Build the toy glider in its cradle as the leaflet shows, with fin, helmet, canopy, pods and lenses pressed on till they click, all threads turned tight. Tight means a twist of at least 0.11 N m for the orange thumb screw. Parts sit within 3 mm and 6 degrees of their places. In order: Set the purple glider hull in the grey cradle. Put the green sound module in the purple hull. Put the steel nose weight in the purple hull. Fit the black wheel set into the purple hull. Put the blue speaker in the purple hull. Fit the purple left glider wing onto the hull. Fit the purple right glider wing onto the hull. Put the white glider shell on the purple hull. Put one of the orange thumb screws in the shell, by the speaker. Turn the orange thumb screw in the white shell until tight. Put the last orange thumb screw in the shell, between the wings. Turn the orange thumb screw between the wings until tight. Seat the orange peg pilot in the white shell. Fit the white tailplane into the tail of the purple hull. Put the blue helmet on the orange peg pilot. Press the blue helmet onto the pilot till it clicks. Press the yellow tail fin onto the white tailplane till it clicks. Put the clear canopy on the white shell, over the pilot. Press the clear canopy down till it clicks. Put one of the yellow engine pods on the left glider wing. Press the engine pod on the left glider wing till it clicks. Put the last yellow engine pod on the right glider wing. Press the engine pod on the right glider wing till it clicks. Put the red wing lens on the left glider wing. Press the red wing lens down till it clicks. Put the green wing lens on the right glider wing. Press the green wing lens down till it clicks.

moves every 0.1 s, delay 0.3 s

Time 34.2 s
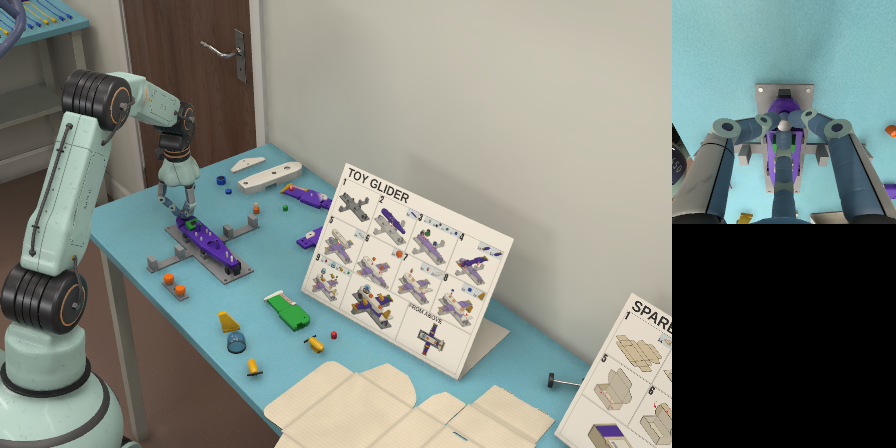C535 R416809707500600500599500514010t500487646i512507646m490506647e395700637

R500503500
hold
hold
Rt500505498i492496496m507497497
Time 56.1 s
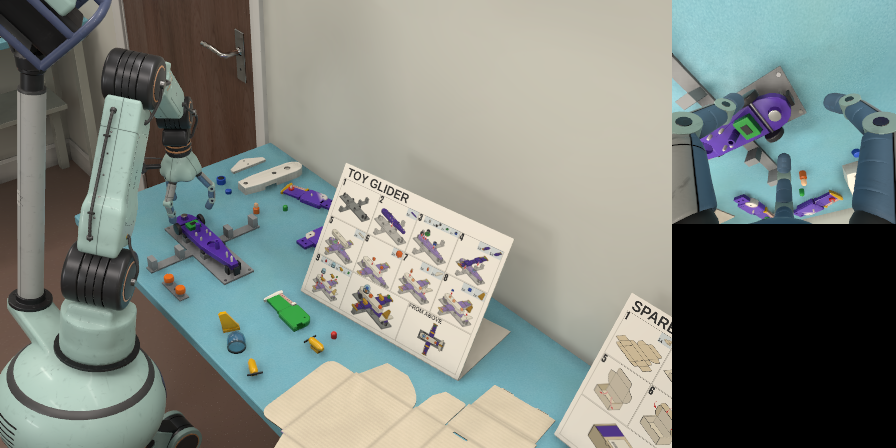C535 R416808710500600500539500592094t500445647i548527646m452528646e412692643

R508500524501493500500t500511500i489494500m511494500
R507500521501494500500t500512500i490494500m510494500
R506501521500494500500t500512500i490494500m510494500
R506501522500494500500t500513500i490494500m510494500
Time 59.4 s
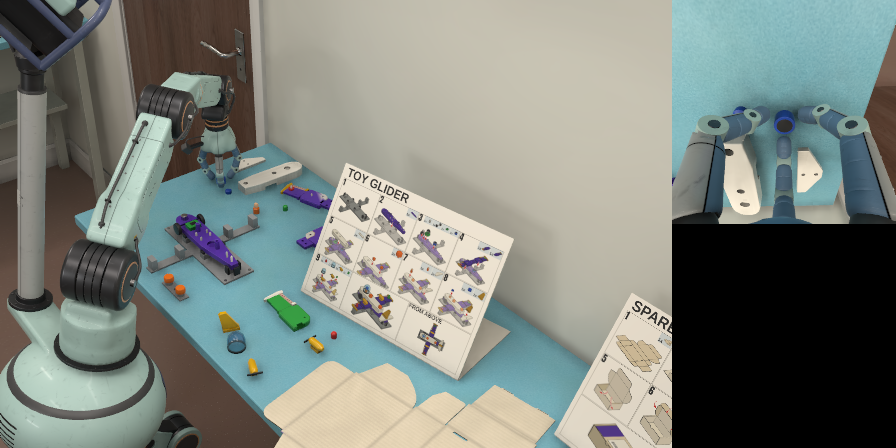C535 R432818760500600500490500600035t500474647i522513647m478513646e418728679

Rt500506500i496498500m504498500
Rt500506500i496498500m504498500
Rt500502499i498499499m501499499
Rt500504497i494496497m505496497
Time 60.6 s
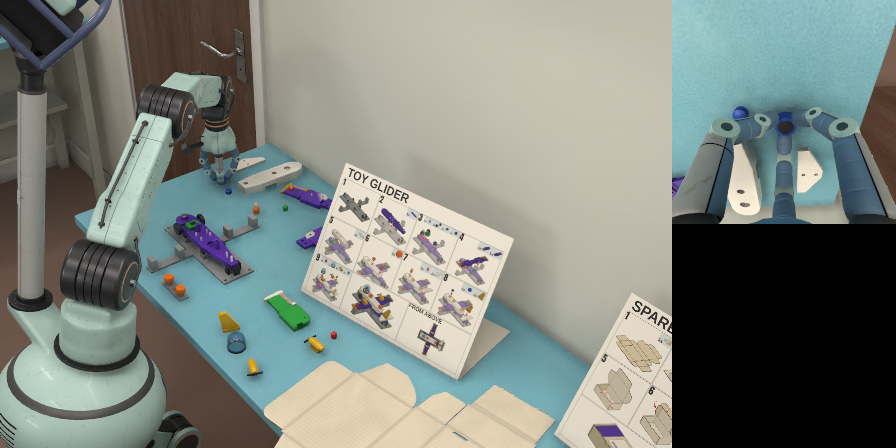C535 R432818760500600500490500600018t500485646i516509646m484510646e418728679

R502479462499478500500
R503485449499471500500
R503491442500467500500
R503494439500465500500
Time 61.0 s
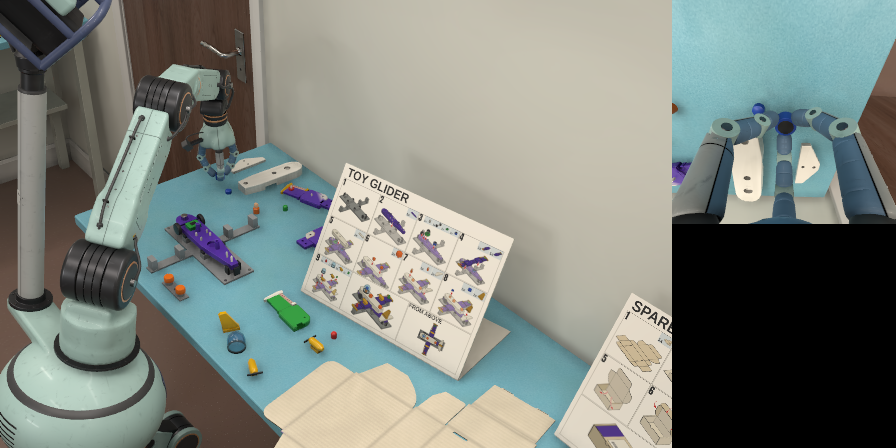C535 R433812755500600501480499598018t500485646i516509646m484510646e418721675

R503495438499465500500
R503496439499465500500
R503496439499465500500
R503495440499465500500
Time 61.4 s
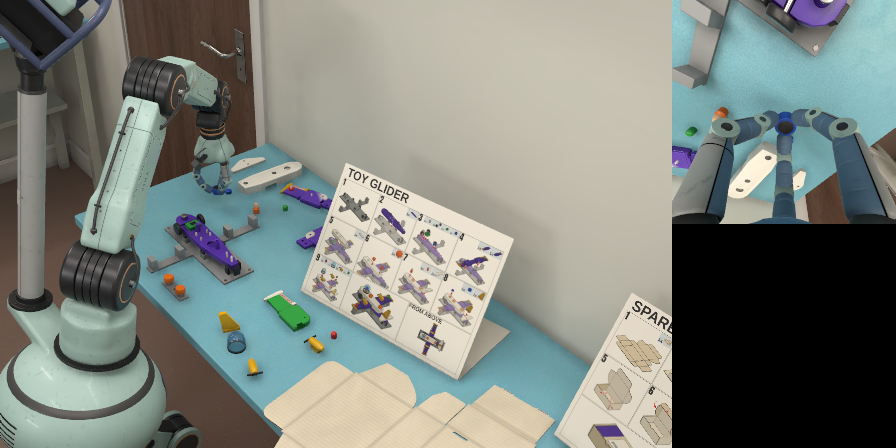C535 R434807728500600501433499574018t500485646i516509646m484510646e418702657

R503496441499466500500
R503499444499468500500
R502503452499472500500
R502508467498480500500
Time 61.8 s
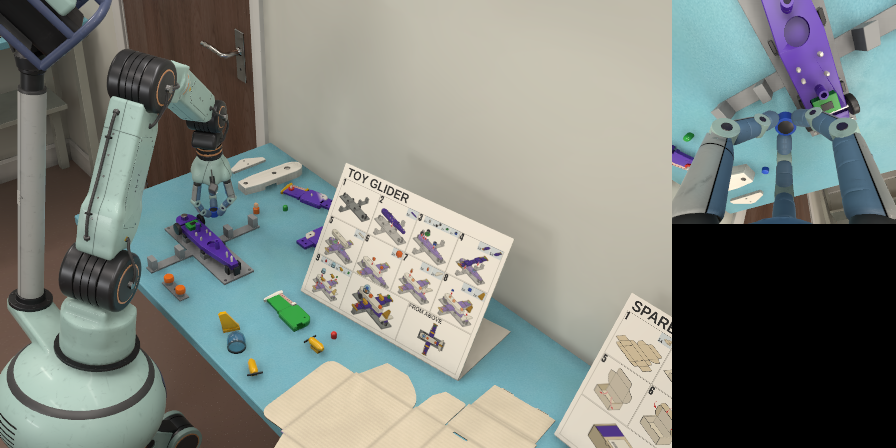C535 R435806704500600501407499536018t500485646i516509646m484510646e417690638

R501511482499489500500
R501508493
R500502498499499499500
R500500500
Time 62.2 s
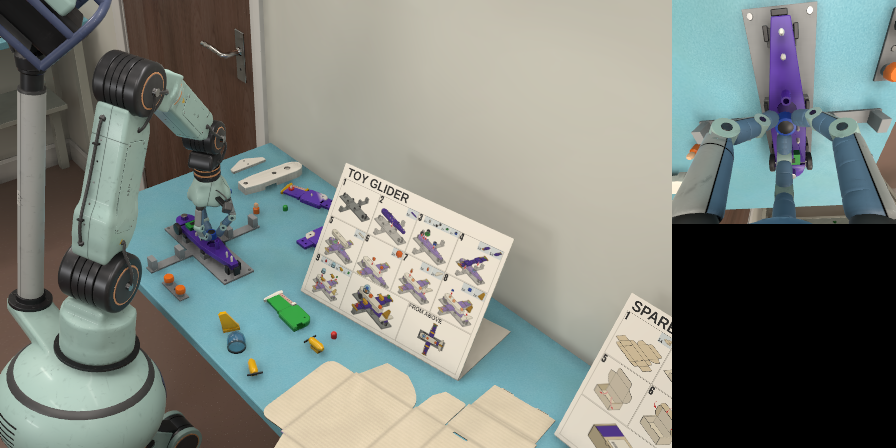C535 R436808683500600500400500494018t500485646i516509646m484510646e414685625

hold
hold
hold
R500501501
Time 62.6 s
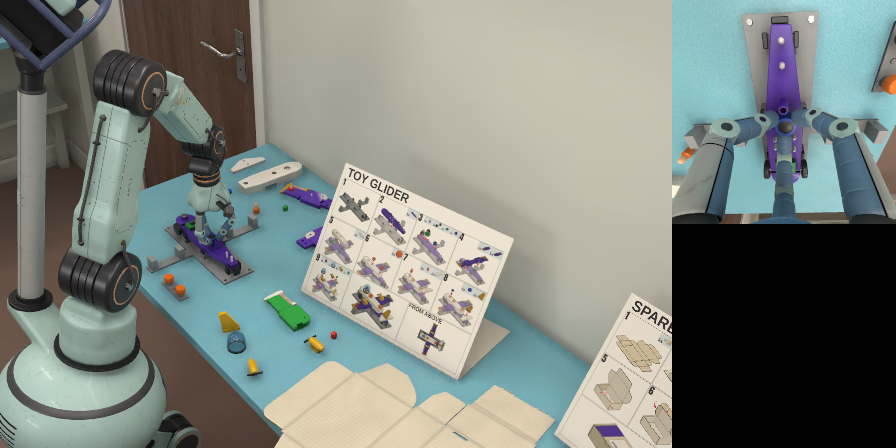C535 R436809682500600500400500491018t500485646i516509646m484510646e415685625

R500502502
R500503501
R500505500
R500506500
R500505500i489495494
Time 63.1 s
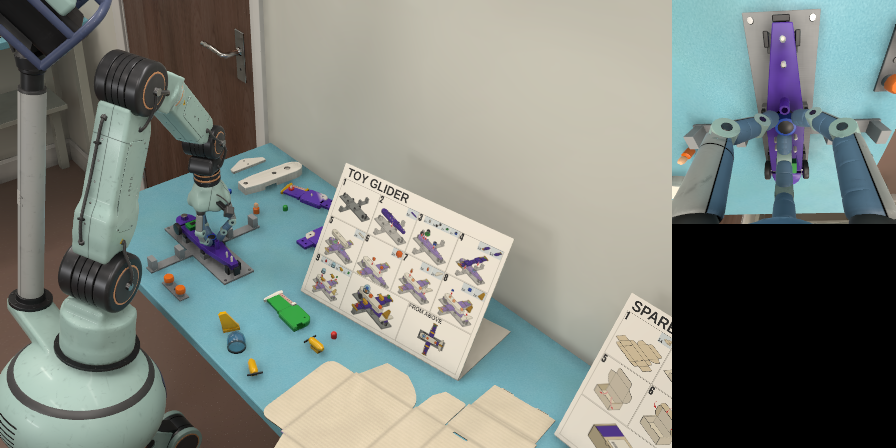C535 R436810682500600500400500491018t500485646i516509646m484510646e415685625

R500503500
hold
hold
Rt500504499i494497498m505497498
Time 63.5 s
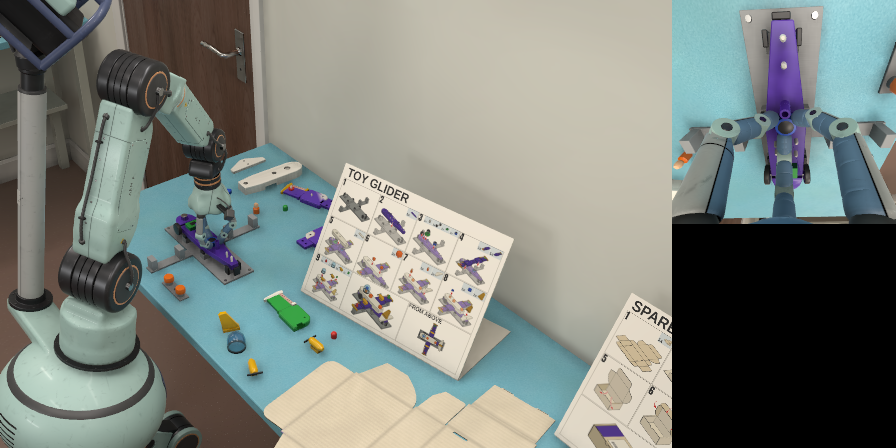C535 R436811682500600500400500491018t500485646i515509646m484510646e415686627

Rt500499500i500500501m501500500
Rt500498500i502501500m498501500
Rt500496500i504502500m496502500
Rt500492500i506503500m494503500
Rt500490500i506504500m494503500
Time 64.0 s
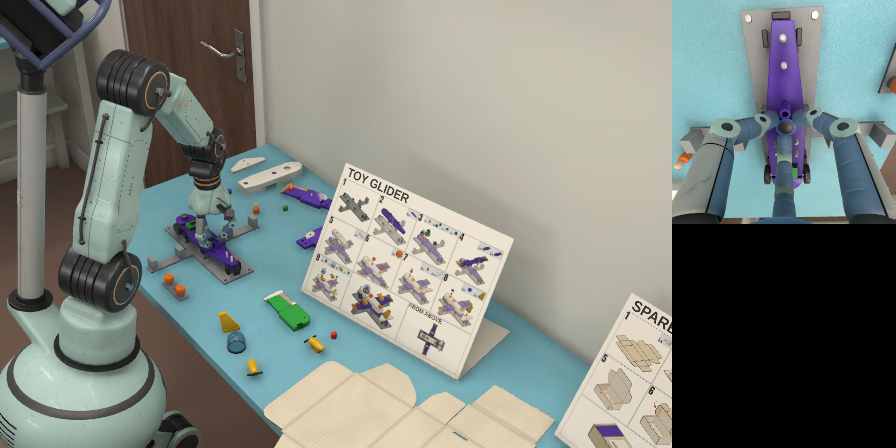C535 R436811682501600500400501491019t500485646i516510646m483510646e415686627

Rt500491501i506503501m494503501
Rt500493501i506503501m495503501
R500496500t500498500m495503501
R500488500t500502500
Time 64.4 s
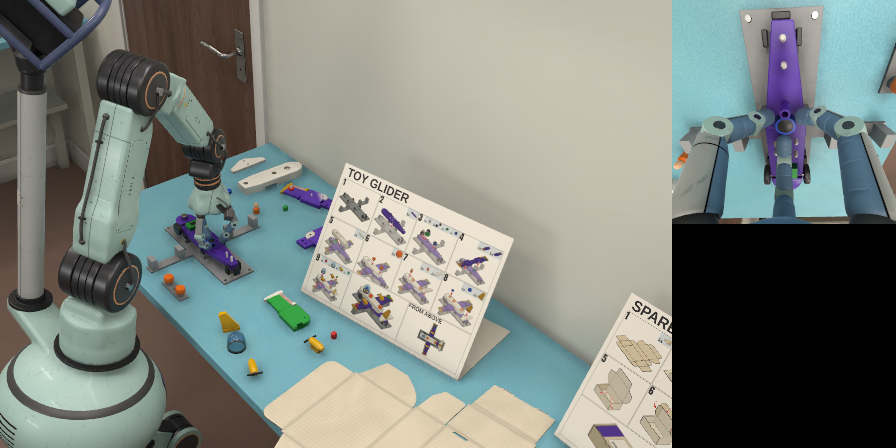C535 R436812682500600500400500491030t500478646i520512646m479512646e415686627

R505482505500509500500t500503500i499499501m501499501
R513481515500524500500i496498500m504498500
R521486523500537500500t500485500i510506500m491505500
R525494528500545500500t500478500i517510500m483510500
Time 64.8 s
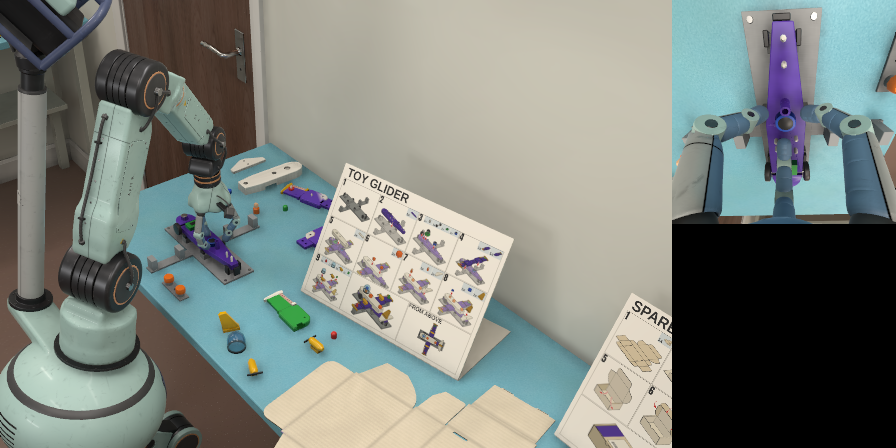C535 R436809682500600500400500491041t500473646i525514647m474515646e415685625

R526499530500549500500t500481500
R527501530500550500500
R527502530501550499500
R527502531501551499500
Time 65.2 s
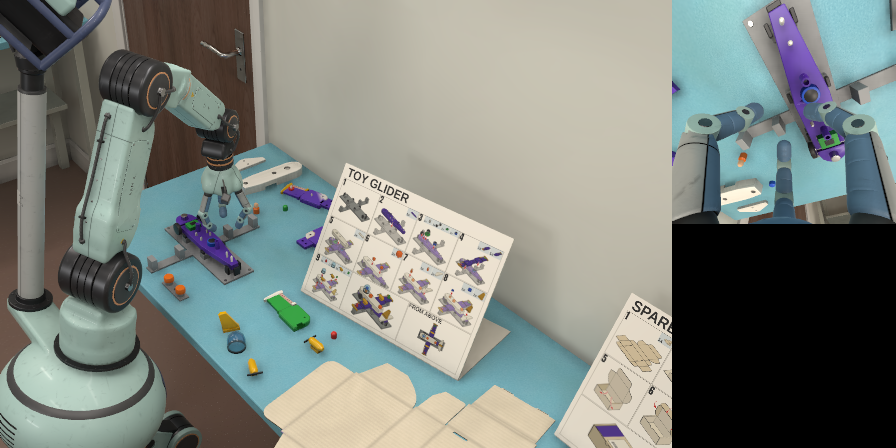C535 R444803691500600500409500541058t500462647i532518647m468519647e417687629

R527501531500551499500
R527501530500550500500
R527501530501551500500
R526501530501550499500
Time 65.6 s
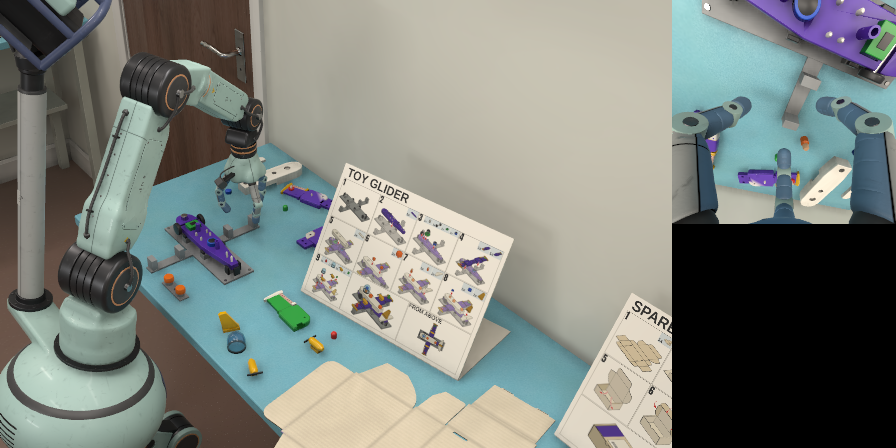C535 R456804705500600500463500593078t500453647i540523647m459524647e424694640

R527501530500551499500
R527502531500551499500
R527502530501550499500
R526502530501550499500
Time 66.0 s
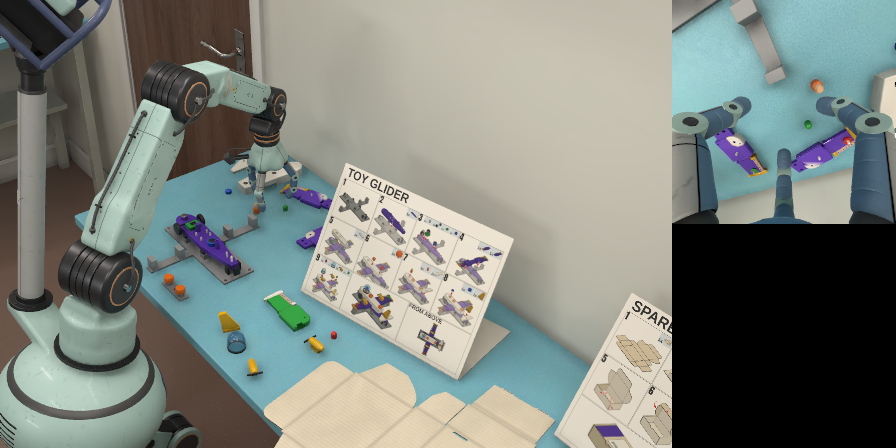C535 R468804718500600500538500593078t500453647i540523647m459524647e430703650

R525505529501548499500
R523512526501543499500
R518516519501533500500
R510517510501518500500
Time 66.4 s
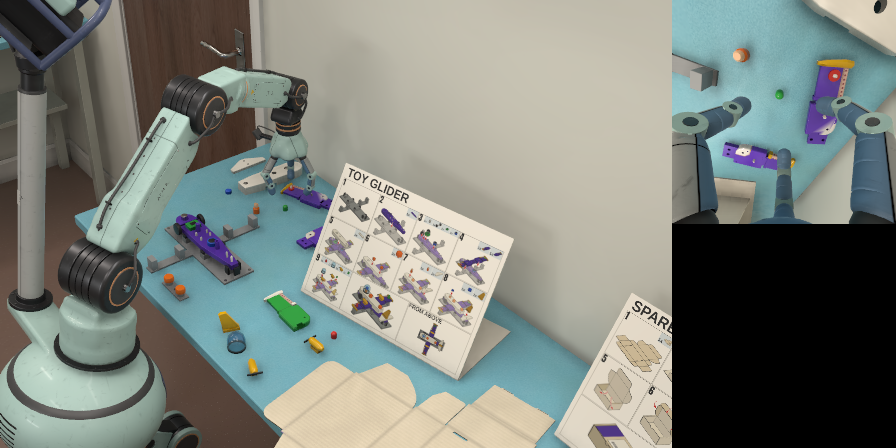C535 R480804731500600499592501540078t500453647i540523647m459524647e437716661

R503513504500507499500
R500506501
hold
hold
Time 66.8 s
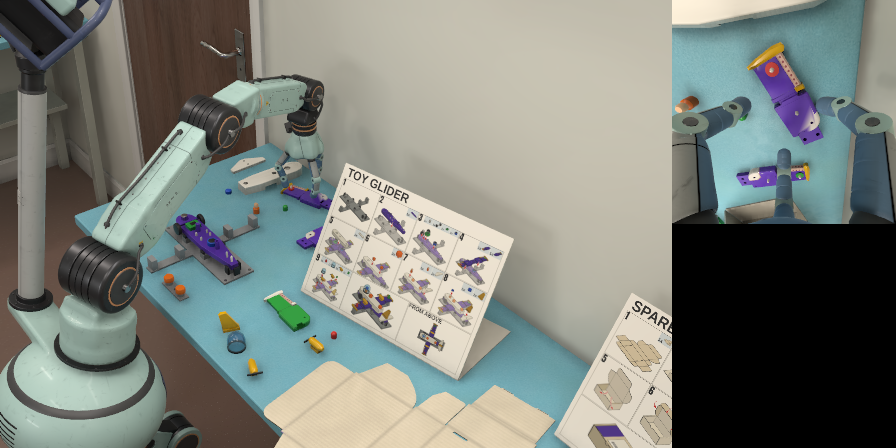C535 R488811739499600500600501492078t500453647i541523647m459524647e442730668

R500507501
R500514502
R500517501500499500500
R500515500
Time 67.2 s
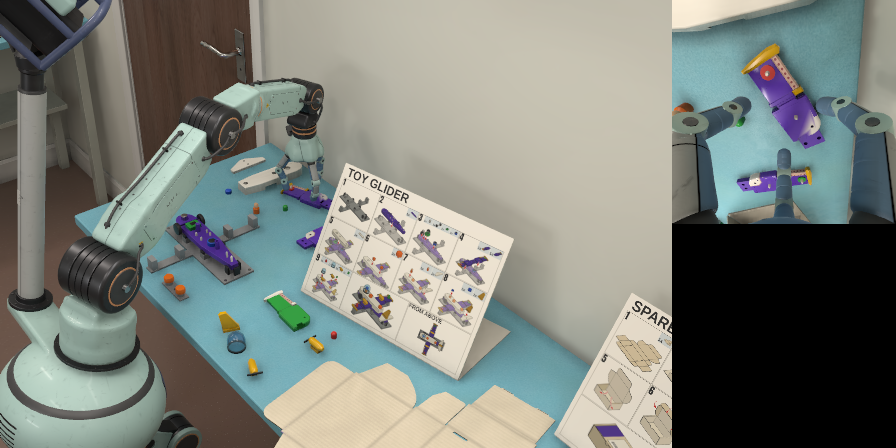C535 R488812740500600500600500490078t500453647i541523647m459524647e442731669

R500509500
R500503500
hold
Rt500506500i495497500m505497500
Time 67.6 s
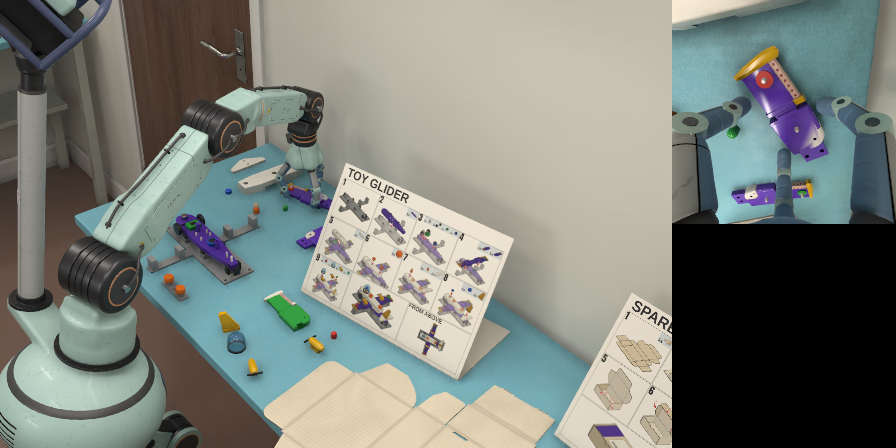C535 R488818740500600500600500491078t500453647i541523647m459524647e443733670

Rt500512500i490494500m510494500
Rt500512500i490494500m510494500
Rt500502499i497498499m503498499
Rt500502499i493496498m506498498
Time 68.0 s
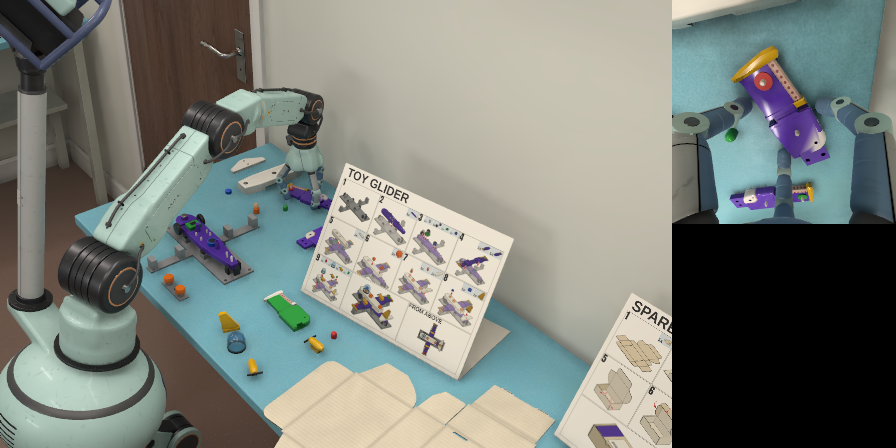C535 R488819740500600500600500491073t500456647i538522647m461523647e443734670

hold
Rt500506499i489495498m508497499
Rm508497499
hold
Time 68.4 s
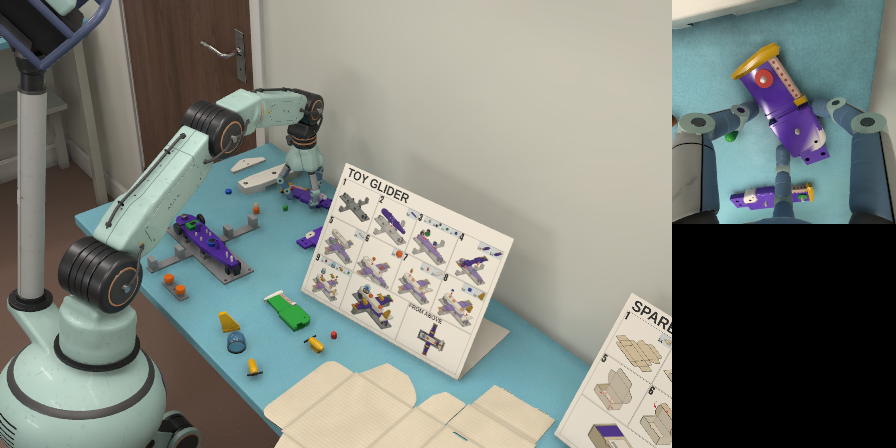C535 R488819740500600500600500491063t500462646i536520647m465518646e443734670

hold
R500492500t500503499
R499482499
R495471496500498500500
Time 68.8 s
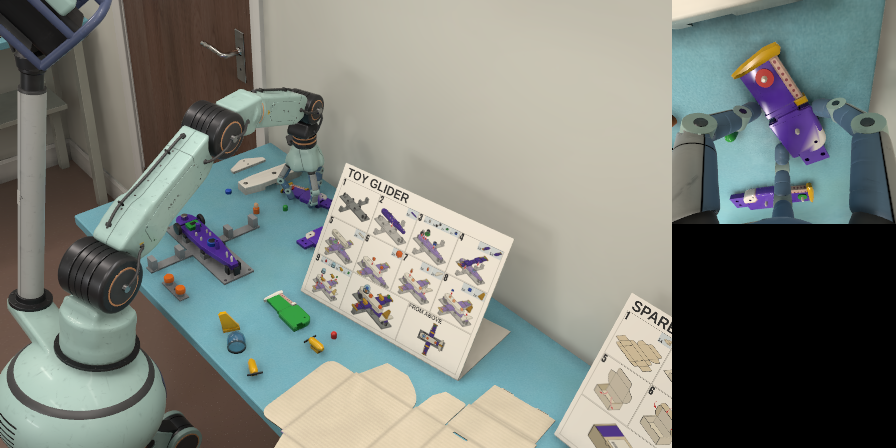C535 R488819740500600500600500491060t500464646i536520647m467516646e443734670

R490465491500495500500
R481466483500490500500
R472473474500486501500
R465484468500482501500
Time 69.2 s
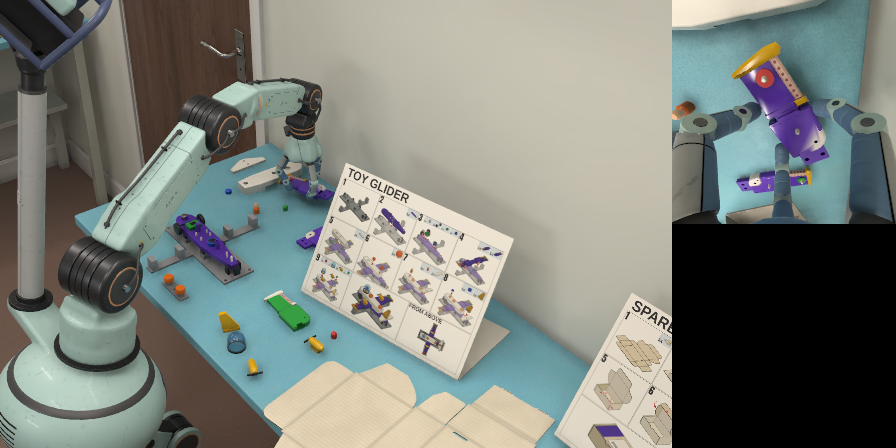C535 R486810739500600500600500494060t500464646i536520647m467516646e442730668

R460495464500480500500
R458499463499479500500
R458499462499479501500
R458500462499479501500
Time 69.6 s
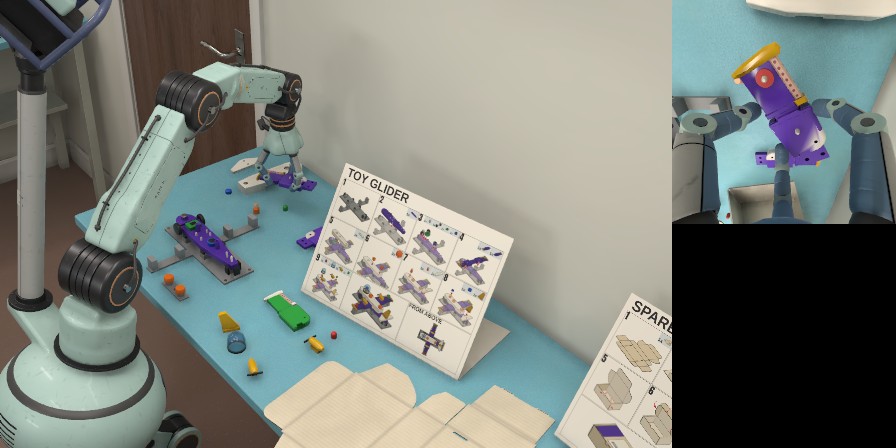C535 R473801727500600501599500517060t500464646i536520647m467516646e434711658

R458500462499479501500
R458500463499478501500
R459500463499479501500
R458500462500479501500
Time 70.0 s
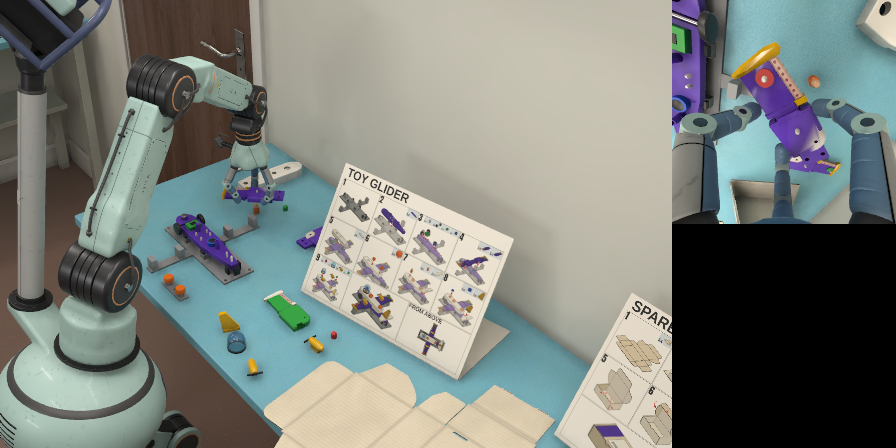C535 R454801710500600500588499547060t500464646i536520647m467516646e424696644

R458500463500479500500
R458500463499479500500
R460502464499480501500
R465508468499482501500
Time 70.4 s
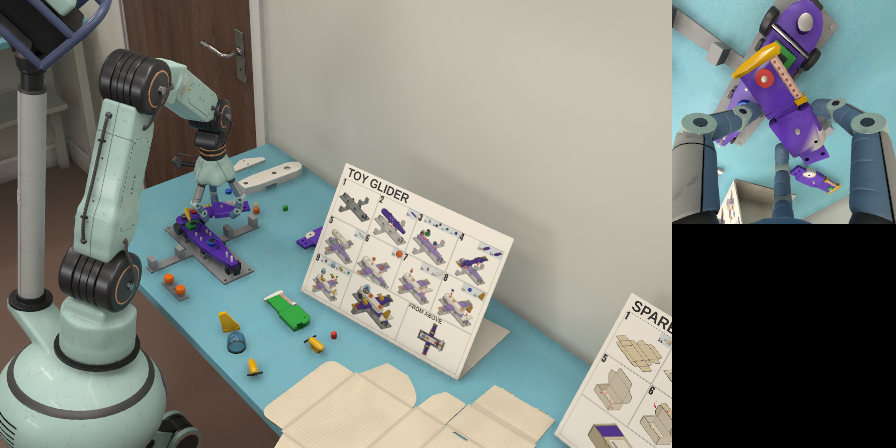C535 R436801694500600501568499573060t500464646i536520647m467516646e416687630

R472513475499485501500
R482516485499491501500
R492515493500496501500
R497509498
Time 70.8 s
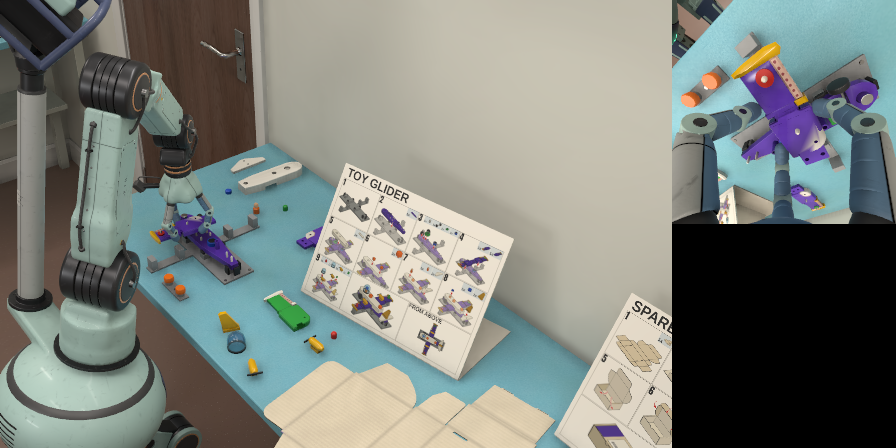C535 R419803679501600500544499590060t500464646i536520647m467516646e410682617

hold
R500500500
hold
hold
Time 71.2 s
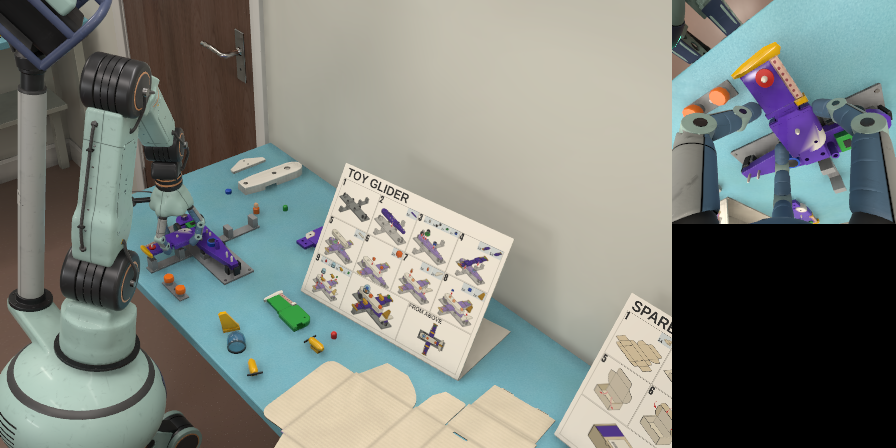C535 R416808676500600500539500592060t500464646i536520647m467516646e410682618

R501502500
R501504500501500500500
R500505500
R500506499
R500507500
R500506500
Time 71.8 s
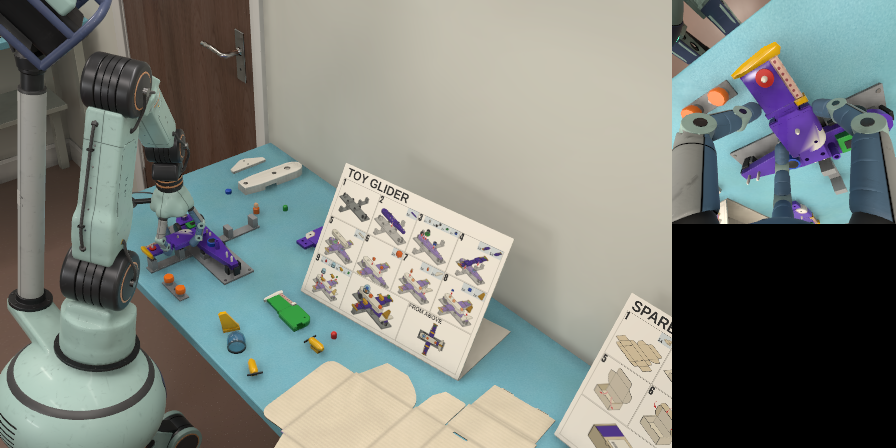C535 R416809676500600501539499592060t500464646i536520647m467516646e410682618

R500504500
hold
hold
Ri490495498
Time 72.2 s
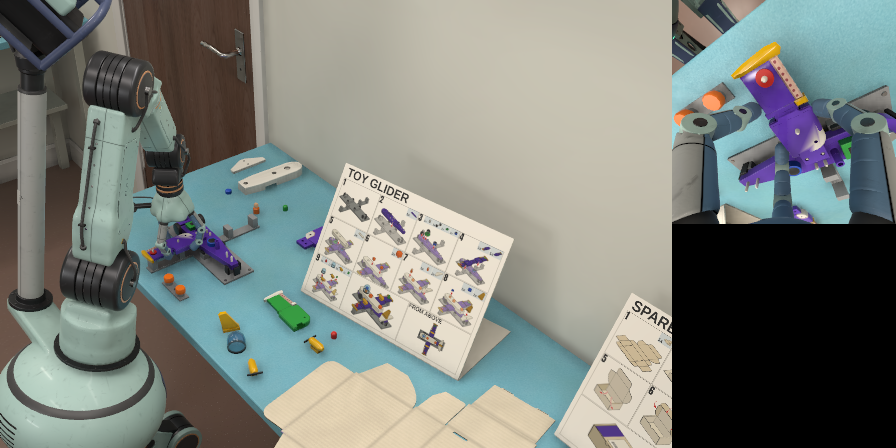C535 R416812676500600501539499592060t500464646i536520647m467516646e411683620

Rt500499500i493497498m503501499
Rt500494500i499500499m497505500
Rt500490501i503502500m494507501
Rt500491501i504503500m493507501
Rm494506500
Rm498502500
